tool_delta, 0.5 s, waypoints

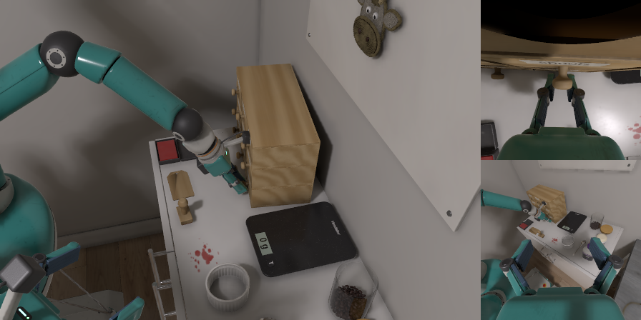R -156 452 276, 52 37 77, 79 14 -60, 96. L -1 796 754, 49 87 6, 12 0 -99, 20. Camera 828, 0 69 73, 100 0 0

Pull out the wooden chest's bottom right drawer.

L500500501500500500490
